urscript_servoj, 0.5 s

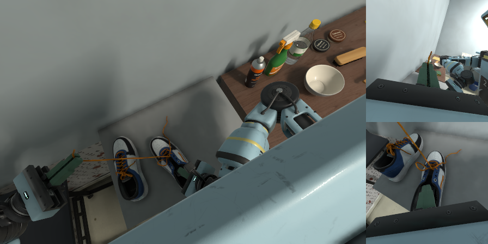R joints 94 23 -95 137 -155 93 86, 384 -1 116, 63 30 -72, 43 -90 0, 0. L joints 96 61 -67 99 -11 47 -80, 521 170 369, 12 -99 5, -99 -12 1, 3. Torso joints 440. Base. Camera 307 -37 744, 33 -11 -94, -59 -80 -11
servoj([1.6412, 0.4026, -1.6517, 2.3995, -2.6978, 1.6158, 1.4984]) # right
rq_move(255) # right
servoj([1.6714, 1.0692, -1.1681, 1.7359, -0.1948, 0.8229, -1.3945]) # left
rq_move(247) # left
set_torso([0.440])
set_base([0.000, 0.000, 0.0000])

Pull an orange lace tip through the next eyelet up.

rq_move(254) # right
rq_move(241) # left
set_base([0.000, 0.000, -0.0001])
